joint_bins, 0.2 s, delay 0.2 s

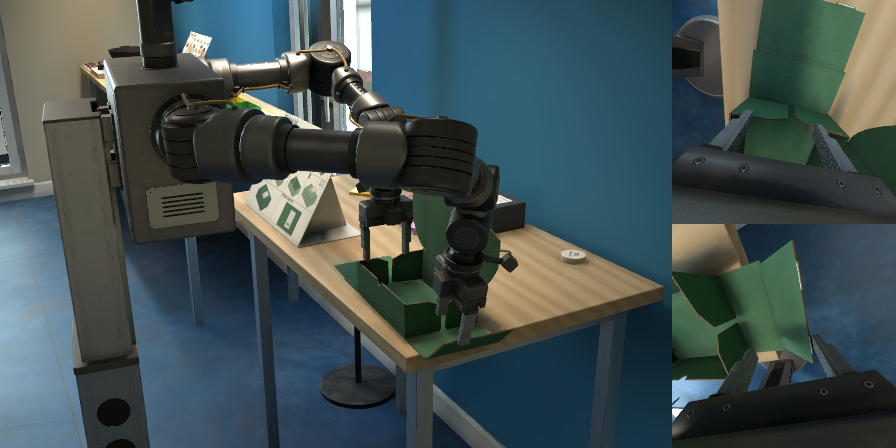R joints 94 46 -119 103 -54 5 -36, 492 -295 79, -2 22 -98, 3 -97 -22, 76. L joints 94 5 -115 91 -65 4 89, 502 54 88, 0 0 -100, 100 4 0, 84. Torso joints 847. Base. Camera -92 -1437 739, 29 89 -34, 95 -32 -3

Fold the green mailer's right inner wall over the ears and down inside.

120 132 124 116 133 128 113 175 128 128 128 128 128 128 128 195 128 128 128 128
